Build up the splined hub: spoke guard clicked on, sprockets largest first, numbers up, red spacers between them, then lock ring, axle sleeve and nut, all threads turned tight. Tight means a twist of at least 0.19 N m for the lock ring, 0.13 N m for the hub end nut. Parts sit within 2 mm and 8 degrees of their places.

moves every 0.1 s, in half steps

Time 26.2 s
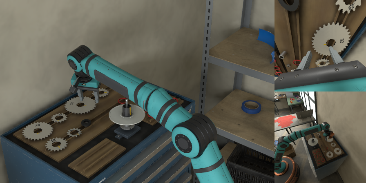C532 R449762653506597524403500524058

hold
hold
R501496498
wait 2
R501504498
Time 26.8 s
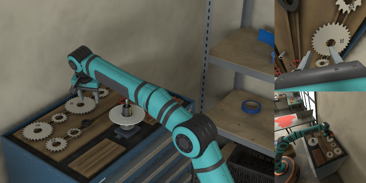C532 R449762653506597525403500524058

R501512498
R501520498
R501522498
R501518498
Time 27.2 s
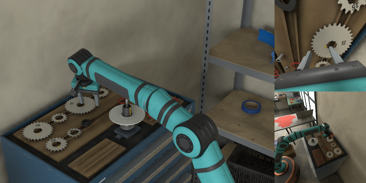C532 R449766653506597525403500524058

R501514498
hold
hold
hold
R501498498500500500460
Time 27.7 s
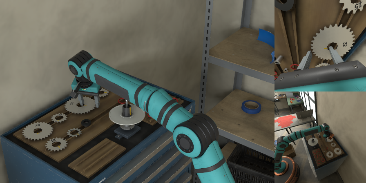C532 R449768653506597525403500524058

R501498498500500500460
R501498498500500500460
R501498498500500500490
R501496498500500500490
R501486498500500500490
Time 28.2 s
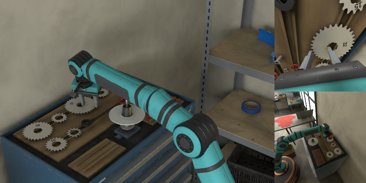C532 R449768653506597525403500524048

R505472495
R517448484500502500500
R532426470500506500500
R552406452500510500500
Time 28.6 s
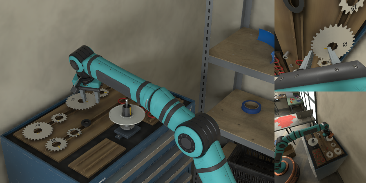C532 R451760650506597525403500525048

R567398438500514500500
R580398429500516500500
R586402423500516500500
R590408421500516500500
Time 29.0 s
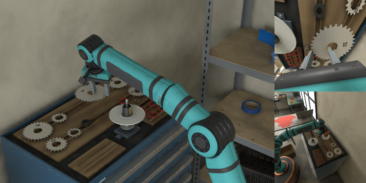C532 R464744639509597524406500534048

R592412418500516500500
R596418413500516500500
R598424412500518500500
R601434410500518500500
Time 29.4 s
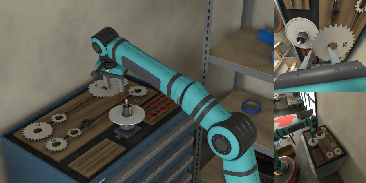C532 R480731625511597523410500543048

R602446410500516500500
R596470413500516500500
R584494423500516500500
R562528439500516500500
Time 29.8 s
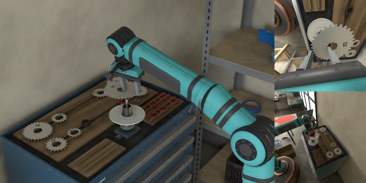C532 R495727611513597522414500551048

R542552457500516500500
R521566473500518500500
R506566487500516500500
R498554494500514500500
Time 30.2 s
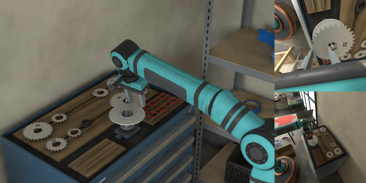C532 R498738607515597521419500559048

R497536495500510500500
R499518496
R500506497500504500500
hold
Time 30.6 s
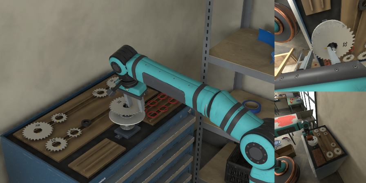C532 R498742607516597520422500562048

hold
R500496497501500502500
hold
hold
